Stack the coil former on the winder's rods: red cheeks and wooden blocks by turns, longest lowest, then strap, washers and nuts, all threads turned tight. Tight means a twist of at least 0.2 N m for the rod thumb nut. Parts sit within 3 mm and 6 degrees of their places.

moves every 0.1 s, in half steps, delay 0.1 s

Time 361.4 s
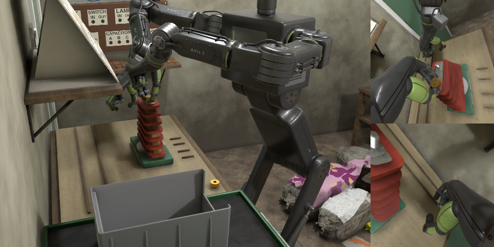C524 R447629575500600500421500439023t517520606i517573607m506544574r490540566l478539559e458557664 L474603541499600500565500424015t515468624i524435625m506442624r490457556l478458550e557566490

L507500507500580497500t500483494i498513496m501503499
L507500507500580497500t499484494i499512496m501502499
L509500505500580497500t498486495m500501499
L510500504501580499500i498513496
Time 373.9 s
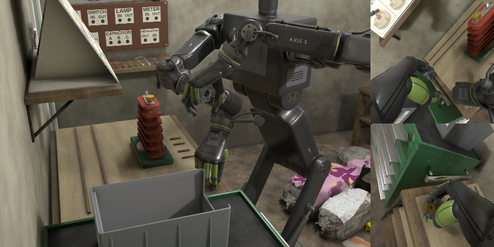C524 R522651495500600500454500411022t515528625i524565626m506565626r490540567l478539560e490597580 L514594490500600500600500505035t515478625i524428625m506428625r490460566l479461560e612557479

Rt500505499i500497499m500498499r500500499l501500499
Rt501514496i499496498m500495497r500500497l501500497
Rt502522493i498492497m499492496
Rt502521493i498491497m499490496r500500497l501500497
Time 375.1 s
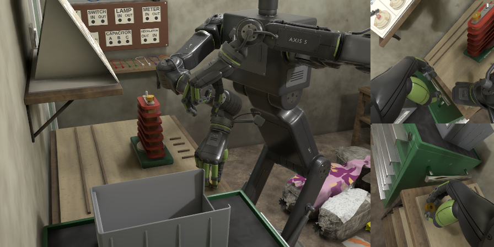C524 R522651495500600501454500411017t515531624i524563625m505564625r490541558l479541552e490597580 L514594490500600500600500505035t515478625i524428625m506428625r490460566l479461560e612557479

R499482504i498490497r500501499l500501499
R495466509500496500500
R487448518500492500500
R476436530500486500500r499501499
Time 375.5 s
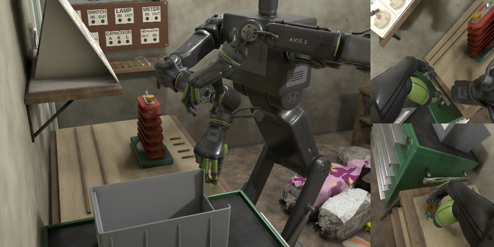C524 R521645496500600500456500410017t515530624i524562625m505564625r490542557l478541551e487594581 L514594490500600500600500505035t515478625i524428625m506428625r490460566l479461560e612557479

R462426542500480500500e441462538
R453422549500476500500e435456549
R449422554500472500500e435458557
R448424558501470499500e439460561
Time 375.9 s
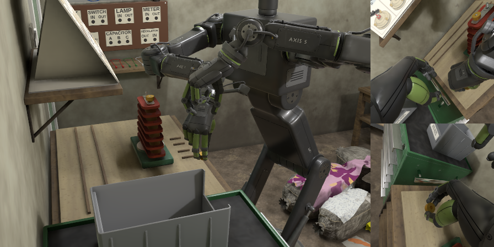C524 R511629506499600500473500404017t515530624i524562625m505564625r490542556l478542551e473586592 L514594490500600500600500505035t515478625i524428625m506428625r490460566l479461560e612557479

R446426559501470499500
R446426559501470499500
R445428561500470500500
R442432561500470500500
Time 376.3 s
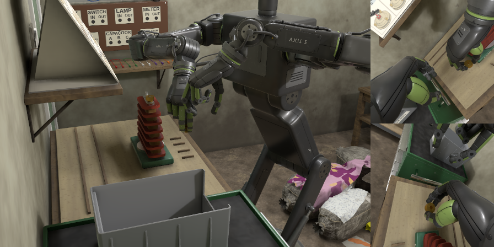C524 R499613518500600500495500400017t515530624i524562625m505564625r490542556l478542551e462578607 L514594490500600500600500505035t515478625i524428625m506428625r490460566l479461560e613557479

R441434563501470499500
R440438564503470500500
R437444567501468501500
R434450567500468500500
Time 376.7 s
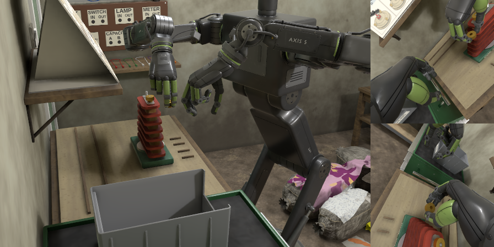C524 R488601530500600500514500401017t515530624i524562625m505564625r490542556l478542551e457575619 L514594490500600500600500505035t515478625i524428625m506428625r490460566l479461560e613557479

R431458570501466499500
R433472569501468499500e490498559
R439488561500472500500
R449502551501478501500
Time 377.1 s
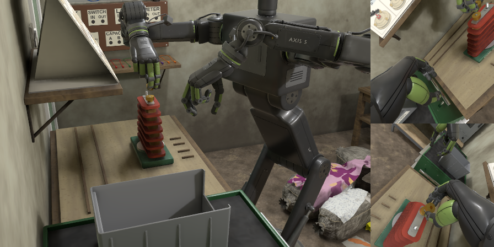C524 R472594545500600499539499408017t515531624i524562625m505564625r490542556l478542551e454574635 L514594490500600500600500505035t515478625i524428625m506428625r490460566l479461560e613557479

R468516533501484501500
R484520518
R496514507500498500500
hold
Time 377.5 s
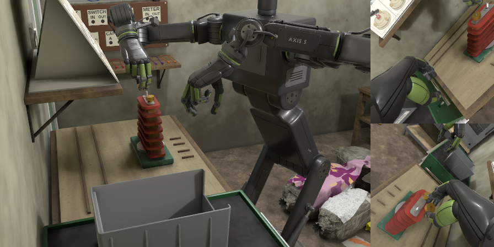C524 R467597550500600500546500411017t515531624i524562625m505564625r490542556l478542551e453577639 L514594490500600500600500505035t515478625i524428625m506428625r490460566l479461560e613557479

hold
hold
R505496507t503520493i497489496m501489495r500501499
R509494511
R514494515
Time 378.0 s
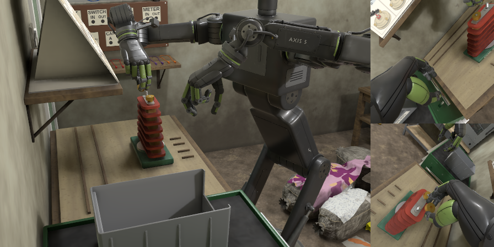C524 R468597550500600500546500411018t515530624i524562625m506564625r490543556l478542551e453577640 L514594490500600500600500505035t515478625i524428625m506428625r490460566l479461560e613557479

R515496516500498500500
R512498514i499490497m499490496
R509498511
R506502508
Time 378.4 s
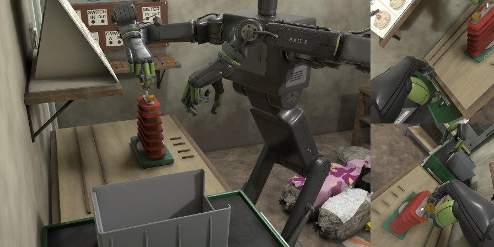C524 R470597553500600500547500412018t515530624i524562625m506563625r490543556l478542551e453577642 L514594490500600500600500505035t515478625i524428625m506428625r490460566l479461560e613557479

R503504506
R502504504
hold
hold
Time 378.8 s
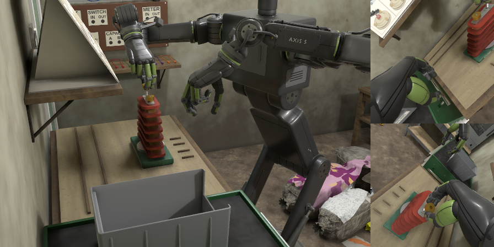C524 R471598553500600500547500412018t515530624i524562625m506563625r490543556l478542551e453578642 L514594490500600500600500505035t515478625i524428625m506428625r490460566l479461560e613557479

hold
R501498501
R501500501501502499500
R501502501
R501504501500500500500
R501508501
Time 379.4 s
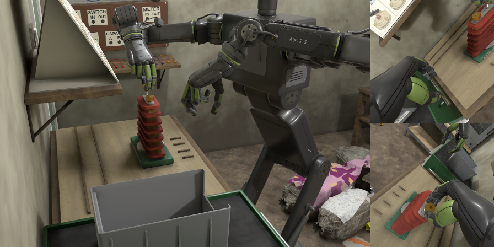C524 R471599553500600501546500411018t515530624i524562625m506563625r490543556l478542551e453578642 L514594490500600500600500505035t515478625i524428625m506428625r490460566l479461560e613557479

R502510504
R502512504
R502512504500506500500
R502508504500542500500 L502498504
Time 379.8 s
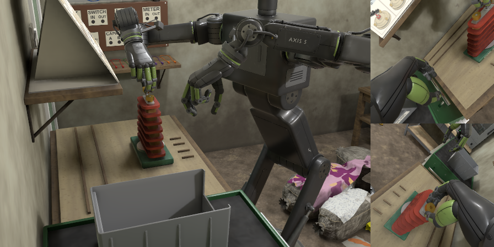C524 R471601553500600501546500411018t515530624i524562625m506563625r490543556l478542551e454580643 L514594490500600500600500505035t515478625i524428625m506428625r490460566l479461560e613557479

R500502506499580501500
R500496506499598501500
R499496507499604501500
R499498507499604501500i497489496
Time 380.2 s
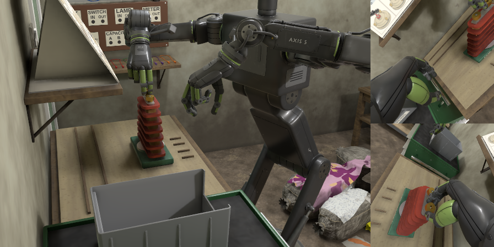C524 R471602553500600501500501400017t514531624i524563625m506564625r490543556l478542551e454578647 L514594490500600500600500505035t515478625i524428625m506428625r490460566l479461560e613557479

R500496506499604501500e498470452
R500496506500604500500
R500496506500604500500e506460419
R500496506501604501500e514428416
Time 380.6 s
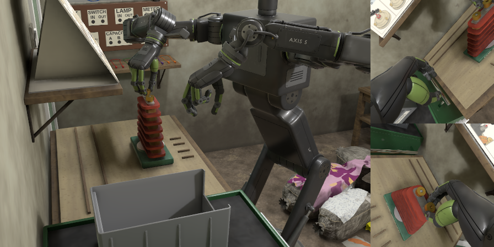C524 R471603553501600500425501434018t515531624i523564625m506564625r490543556l478542551e454570634 L514594490500600500600500505035t515478625i524428625m506428625r490460566l479461560e613557479

R502496507501604501500e526402418
R502496507500604503500e538390422
R502496507501604501500e550396424
R500496508501604501500e559408426
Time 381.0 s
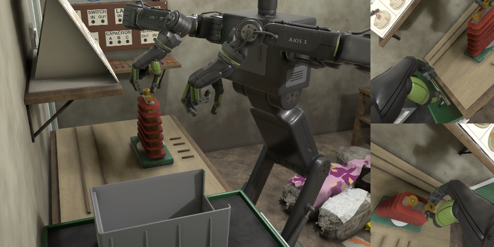C524 R471603553501600499400501494018t516531624i523564625m506564625r490543556l478542551e458554621 L514594490500600500600500505035t515478625i524428625m506428625r490460566l479461560e613557479

R500496508501604501500e564416432
R500496508501604501500e572424435
R500496508501604501500e564450442
R500496508500604500500t499520493e551474449
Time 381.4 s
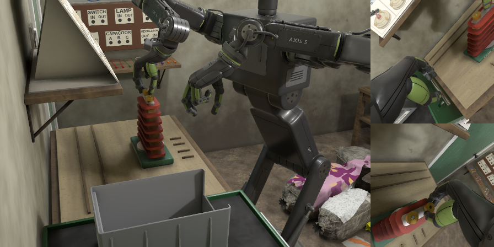C524 R471603553500600500424500564018t517530624i523563625m506563625r490543556l478542551e471536607 L514594490500600500600500505035t515478625i524428625m506428625r490460566l479461560e613557479

R502496507500596500500
R502494507500562500500
hold
hold
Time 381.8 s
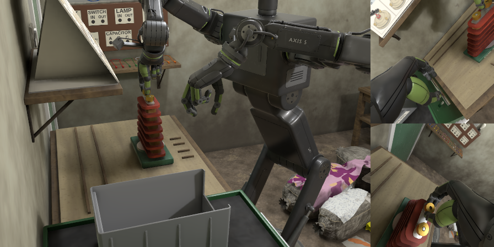C524 R470603553500600500478500598018t515529624i523562625m506562625r490543556l478542551e478534600 L514594490500600500600500505035t515478625i524428625m506428625r490460566l479461560e613557479

hold
Rt501516495i499493498m500494498
Rt500506499i500498499m500498499
R505496507500494500500t500499500i500501500m500501500e507496495
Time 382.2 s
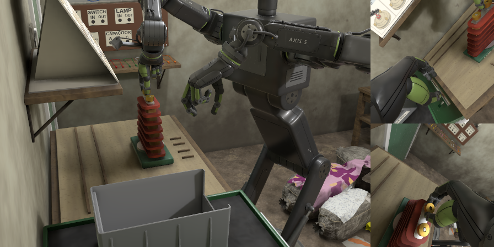C524 R471603553500600500478500598019t515528624i523562625m506562625r490543556l478542551e478534600 L514594490500600500600500505035t515478625i524428625m506428625r490460566l479461560e613557479

R503496506500484500500t500497500i500503500m500503500e507492498
R503496506500450500500t500496500i500505500m500505500
R502498504500416500500t499496499i500506500m500506500r500498504l500500503
R500498503501400499500t499498500r500499504l500499503
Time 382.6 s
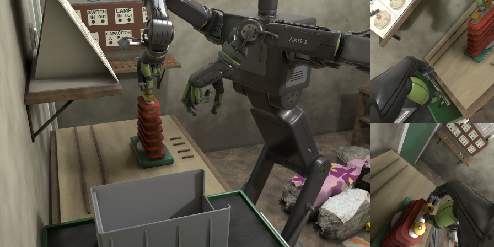C524 R471603553500600500446500584028t516524624i523567625m506567625r490542556l478542552e478531603 L514594490500600500600500505035t515478625i524428625m506428625r490460566l479461560e613557479

R499498501501398499500t499500500r500498507l501498506e488476546
R499498501500398500500
R499498504500396500500t500501500r500500504l500500503
R500500503500396500500i501500500r500500502l500500502e470496578
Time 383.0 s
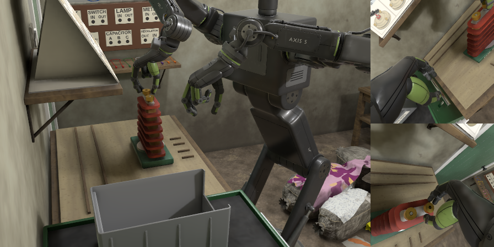C524 R471603553500600500403500522031t515524624i523569625m506569625r490541563l478540557e474527615 L514594490500600500600500505035t515478625i524428625m506428625r490460566l479461560e613557479

R500498503500398500500r500500502
R500498503501398499500
R499498504501398499500r500500502l501500501e462528595
R499500504501398499500
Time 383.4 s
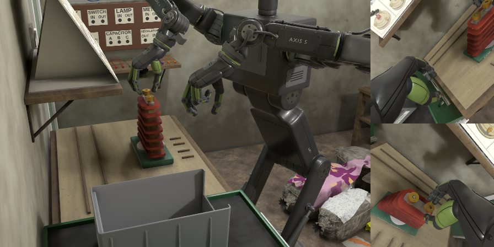C524 R471603553500600501414501448030t515524624i524569625m506569625r490541565l478540559e466530634 L514594490500600500600500505035t515478625i524428625m506428625r490460566l479461560e613557479

R499500504500398500500
R499500504500408500500e478544569
R499498504500416497500
R499498504500420497500
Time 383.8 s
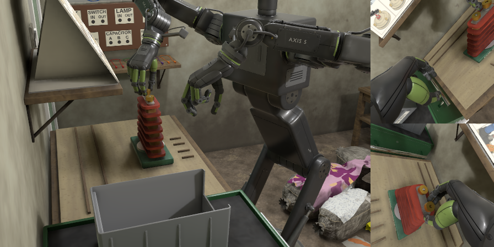C524 R471603554500600501467501405030t515524624i524569625m506569625r490541566l479540559e461539650 L514594490500600500600500505035t515478625i524428625m506428625r490460566l479461560e613557479

R499498501499422499500e478558518
R500500500500424500500e472580501
R501500501500418500500e471596482
R499500504501410499500e476596464
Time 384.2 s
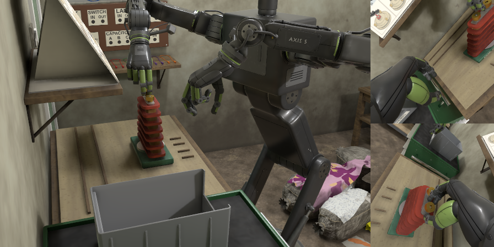C524 R470602553500600500525500403030t515524624i524569625m506569625r490541566l479540559e456555651 L514594490500600500600500505035t515478625i524428625m506428625r490460566l479461560e613557479

R500498503500426500500
R501498501497462500500
hold
hold
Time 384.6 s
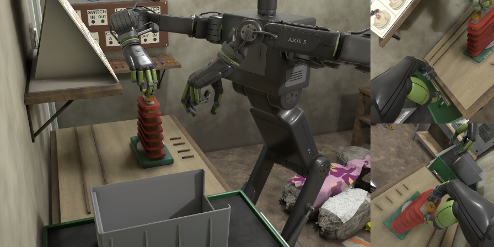C524 R470603553500600500555500417030t515524624i524569625m506569625r490541566l479540559e454563646 L514594490500600500600500505035t515478625i524428625m506428625r490460566l479461560e613557479

hold
Rt500505500i500496500m500496500
hold
Ri500496500m500496500
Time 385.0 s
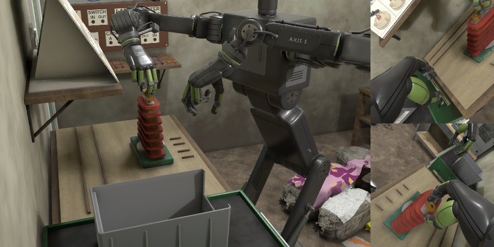C524 R470603553500600499555500417025t515527624i524567625m506567625r490541566l479540559e454563646 L514594490500600500600500505035t515478625i524428625m506428625r490460566l479461560e613557479

Rt500504500i500496500m500501500
R502498504t500504500i500501500
Rt500502500i499499500m500498500r500500499
Rt501507498i499496499m500494499r500500497l500500498
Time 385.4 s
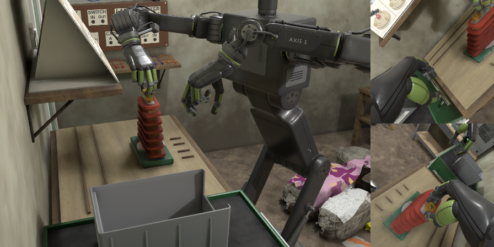C524 R470603553500600500555500417022t515530624i524566625m506568625r490541566l479540559e454563646 L514594490500600500600500505035t515478625i524428625m506428625r490460566l479461560e613557479

Ri499494499
R500498503501520501500t501508497i499494498m500494498r500500497l501500497
R500498503501556501500t501510497i499493498m500494497r500500497e506474527
R500496506500582500500t501512496m500493497l501501498
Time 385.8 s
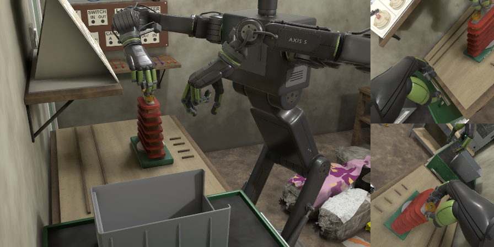C524 R470603553500600501539501408019t515531624i524565625m506565625r490540562l479540556e454560649 L514594490500600500600500505035t515478625i524428625m506428625r490460566l479461560e613557479

R500496506499588501500t501514495i499492498r500500497l500500498e511454526
R499496504499586501500t502516495i498491497m499491497l500500498
R500494503499586501500t502516495i498490497m499490496r500500497l500500498e511452488
R500494503499588501500l500501498e513446471
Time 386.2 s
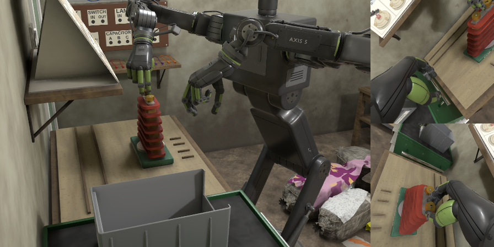C524 R471603554500600501477501403018t515533623i524565625m506566625r490540560l479540554e457551651 L514594490500600500600500505035t515478625i524428625m506428625r490460566l479461560e613557479

R499494504499592501500r500501497l500501498
R500494503499598501500l500501498
R499494501499604501500e521454411
R499494501499606501500
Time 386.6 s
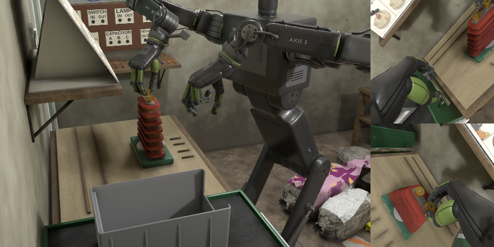C524 R471603553501600500425501434018t516532624i524565625m506565625r490541557l478541552e459544643 L514594490500600500600500505035t515478625i524428625m506428625r490460566l479461560e613557479

R500494503500606503500t500517494m500492497r500501499
R500494503500606503500e533478401
R500494503499606501500e542474409
R499494504499606501500e545476417
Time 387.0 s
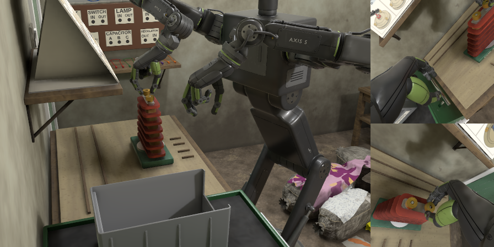C524 R471603553500600500400500506018t515532624i524564625m506564625r490542556l478541551e465537622 L514594490500600500600500505035t515478625i524428625m506428625r490460566l479461560e613557479

R499494504500604500500e542490427
R500494503500606500500e542492433
R500494503500606500500e545490441
R500494503499604501500e534500450
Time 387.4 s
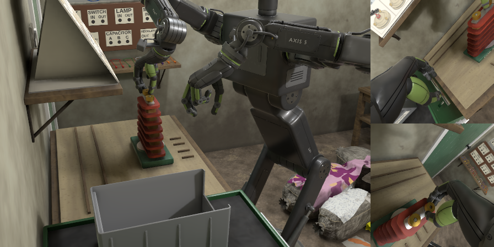C524 R471603552500600500442500581018t515531624i524564625m506564625r490542556l478541551e476533603 L514594490500600500600500505035t515478625i524428625m506428625r490460566l479461560e613557479

R502494504499588501500
R502494504500548500500
hold
hold
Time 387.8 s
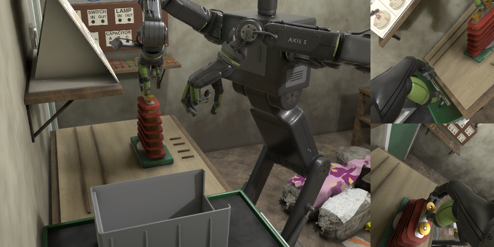C524 R471603552500600501479499598018t514532624i524564625m506564625r490542556l478541551e478535599 L514594490500600500600500505035t515478625i524428625m506428625r490460566l479461560e613557479

Rt502515495i499493498m500493497r499501500
Rt501506498i499497499m500497499r500501500
R503494503499494499500t500499500i500501500m500501500r500499500
R502494504499482499500t500497500i500503500m500503500r500499500e507490501
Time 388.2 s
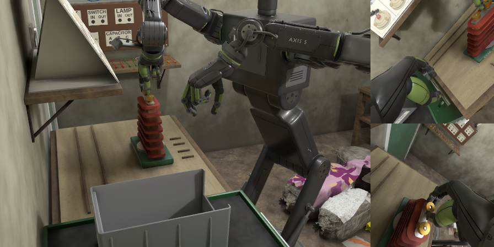C524 R471603552500600501477499597020t515531624i524565625m506565625r490542556l478541551e478535599 L514594490500600500600500505035t515478625i524428625m506428625r490460566l479461560e613557479

R502496504500450500500t499496500i500504500m500504500
R502500504500416500500
R500500506500400500500t500497500
R497500506500398500500t500497500r500498503l501498503e486476549
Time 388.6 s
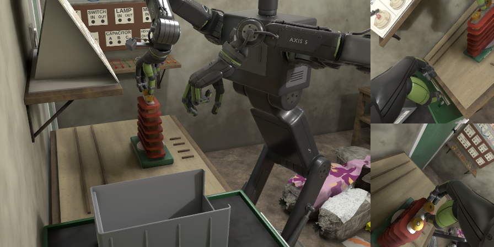C524 R471602552500600500431500572027t514527624i524569625m506569625r490542556l478541551e477530605 L514594490500600500600500505035t515478625i524428625m506428625r490460566l479461560e613557479

R497500506500398500500r500499506l500498505
R499500507501396499500r500499505
R500498506501398499500i500501500e469496577
R500498506500398500500t501499501r500500502l501500502
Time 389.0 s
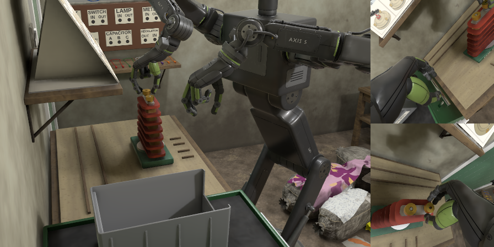C524 R471603553500600500400500503030t514525624i524569625m506569625r490540562l478539556e472527620 L514594490500600500600500505035t515478625i524428625m506428625r490460566l479461560e613557479

R500498506500398500500r500500502e462516593
R500500506501396499500r500500502l501500502
R499500504501398499500r500500502l500500502e465538595
R499500504501398499500m500501500r500500502
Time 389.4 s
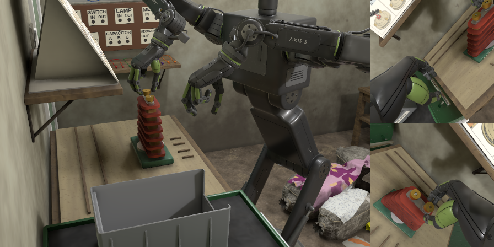C524 R471603553500600501426500433031t515524625i524570625m506569625r490540564l479539558e464533640 L514594490500600500600500505035t515478625i524428625m506428625r490460566l479461560e613557479

R499498504500408500500r500500502
R499498504499416499500
R499500504500420497500
R499500501501422499500
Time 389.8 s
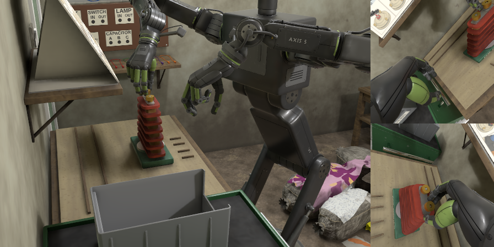C524 R471603554500600500474500403031t515524625i524570625m506570625r490540566l478539559e461540650 L514594490500600500600500505035t515478625i524428625m506428625r490460566l479461560e613557479

R500498500500422500500e476572503
R501498501500418500500e471598485
R499500504501410499500e476596464
R500498503499426499500
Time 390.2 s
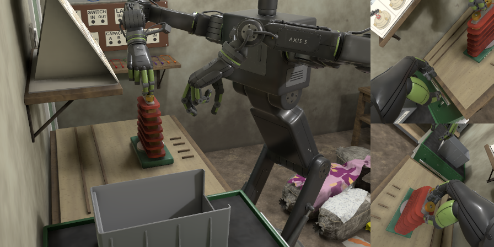C524 R470603554500600501541501409031t515524625i524570625m506570625r490540566l478539559e455560649 L514594490500600500600500505035t515478625i524428625m506428625r490460566l479461560e613557479

R503498503497462500500
hold
hold
hold
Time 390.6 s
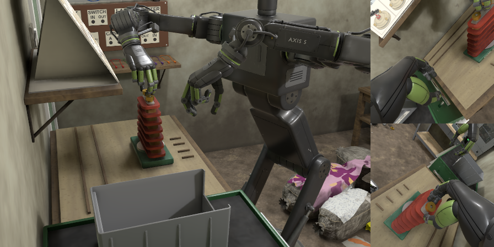C524 R470603554500600500556500417031t515524625i524570625m506570625r490540566l478539559e454563647 L514594490500600500600500505035t515478625i524428625m506428625r490460566l479461560e613557479

hold
hold
R500500500
R500500500
